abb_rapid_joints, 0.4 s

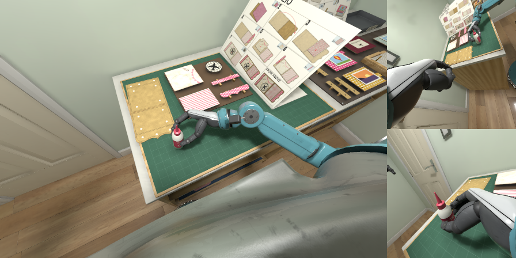R joints 3 39 -17 128 77 -44 30, 365 -73 68, -24 86 -44, 96 27 0, 29, tips 16 23 125, 21 67 125, 4 68 125. L joints 60 98 -32 123 121 -68 -27, 380 340 245, 0 -1 -100, -58 82 0, 0, tips 32 -78 94, 29 -110 121, 5 -40 64. Torso joints 243. Base. Camera 156 -28 480, 46 -21 -86, -41 -91 0
T_ROB_R: MoveAbsJ [2.9,39.4,-17.5,128.0,76.8,-44.3,29.5], vmax, fine, tool0;
T_ROB_R: g_MoveTo 29.3;
T_ROB_R: Set_thumb [15.8,23.2,124.5];
T_ROB_R: Set_index [21.0,67.3,125.0];
T_ROB_R: Set_middle [4.4,67.5,124.8];
T_ROB_L: MoveAbsJ [59.8,97.9,-32.1,122.6,120.7,-68.3,-27.5], vmax, fine, tool0;
T_ROB_L: g_MoveTo 0.0;
T_ROB_L: Set_thumb [32.4,-77.8,94.1];
T_ROB_L: Set_index [29.0,-109.9,121.3];
T_ROB_L: Set_middle [5.5,-40.0,63.9];
Set_torso [242.8];
Set_base [0.0,0.0,0.0];

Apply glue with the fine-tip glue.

T_ROB_R: MoveAbsJ [1.1,39.4,-17.8,126.5,78.6,-42.9,25.8], vmax, fine, tool0;
T_ROB_R: g_MoveTo 14.1;
T_ROB_R: Set_thumb [16.5,29.8,123.4];
T_ROB_R: Set_index [20.8,63.0,124.3];
T_ROB_R: Set_middle [4.5,65.5,124.2];
T_ROB_L: Set_thumb [32.3,-77.7,94.0];
T_ROB_L: Set_index [28.9,-109.7,121.4];
T_ROB_L: Set_middle [5.4,-40.0,63.8];
